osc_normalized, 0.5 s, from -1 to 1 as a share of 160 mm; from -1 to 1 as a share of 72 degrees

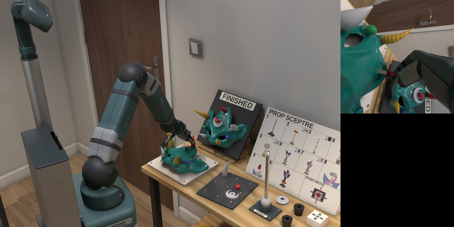R 578 325 881, 62 -17 -77, 27 96 0, 0, tips 15 37 123, 16 60 125, 7 45 63. Base. Camera -228 -1191 1906, 38 81 -46, 89 -45 -6

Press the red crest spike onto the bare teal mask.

[0.002, 0.001, 0.027, 0.000, 0.000, 0.000, 1.00, 0.000, 0.000, 0.000, 0.000, 0.000, 0.000, 0.000, 0.000, 0.000, 0.001, 0.000, -0.001]
